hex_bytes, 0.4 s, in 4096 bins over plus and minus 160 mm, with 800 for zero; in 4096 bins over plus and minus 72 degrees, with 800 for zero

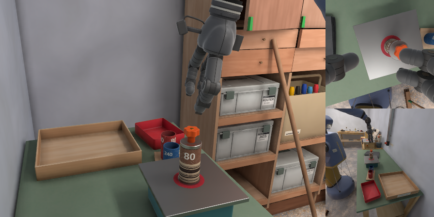R 78 191 590, -22 97 5, -1 -6 100, 52, tips 0 -41 168, 15 34 161, -15 34 161. Camera 1338, 1 34 94, 100 -2 0

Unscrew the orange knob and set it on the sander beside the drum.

83BA9983A84A6DC87DB1C80080B80F8007EF7FD8007EF7FD
